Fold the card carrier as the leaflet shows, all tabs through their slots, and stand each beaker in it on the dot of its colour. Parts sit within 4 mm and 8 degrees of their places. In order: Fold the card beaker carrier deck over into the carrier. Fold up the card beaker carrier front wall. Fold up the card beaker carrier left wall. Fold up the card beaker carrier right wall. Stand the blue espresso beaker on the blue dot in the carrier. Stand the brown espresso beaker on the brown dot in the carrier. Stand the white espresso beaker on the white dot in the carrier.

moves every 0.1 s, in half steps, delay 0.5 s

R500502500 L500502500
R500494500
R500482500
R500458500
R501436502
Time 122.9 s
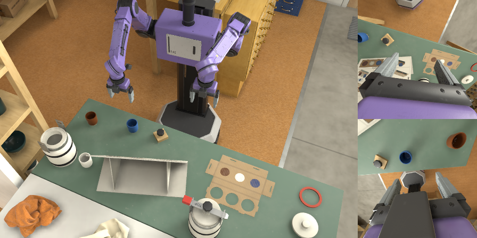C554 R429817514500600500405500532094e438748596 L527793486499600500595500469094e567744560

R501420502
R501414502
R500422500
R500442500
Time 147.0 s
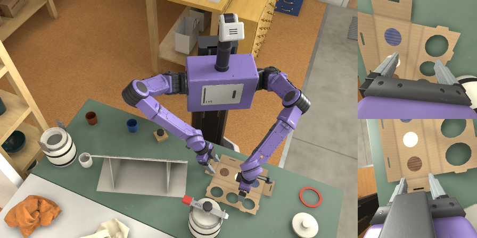C554 R543864443551583479461500408058e453768478 L569861410501600500461501408094e618776470

hold
hold
hold
R501508502 L500506500
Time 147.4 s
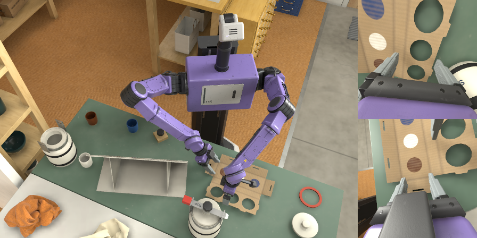C554 R543865443553582478462500408058e452769478 L555862407501600500461501408094e606781468

R501514502 L500512500
R501522502 L501520502501498502500
R501526502 L501522502500498503500
R501526502 L501520502
R500526500 L503512503
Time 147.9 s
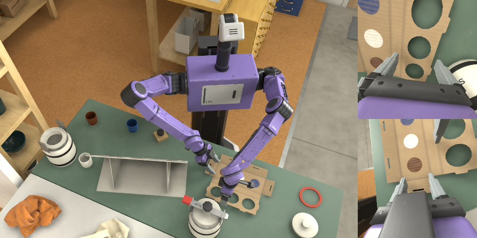C554 R543865443553582478462500408058e452769478 L554863407501600500461500408094e605782468

R500528500 L504508507
R500532500 L505504509
L506496508e514488504
L505486506e512486505
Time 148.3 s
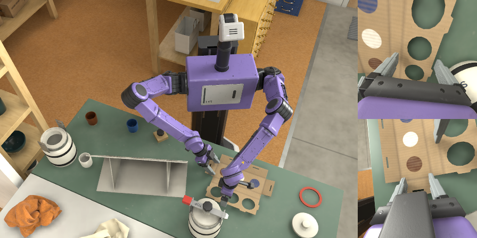C554 R543868443553582478462500408058e453770476 L554865407500600500462500407094e606783467

L506472510e515478508
R503504497500500500500 L502508496500500500500e497498500
hold
hold
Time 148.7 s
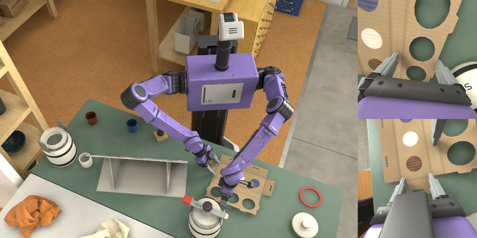C554 R543868443554581477462500408058e452771476 L555866409499600499462499407094e607782467

R500506497
hold
L500502500
R500510500503500503500
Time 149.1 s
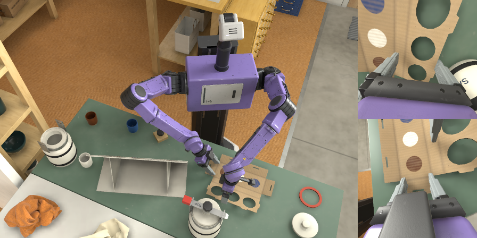C554 R543868443555581477462500407058e452771476 L555863410499600499462498407094e608780468

R500516500502500506500
R500522500
R500524500
R500526500
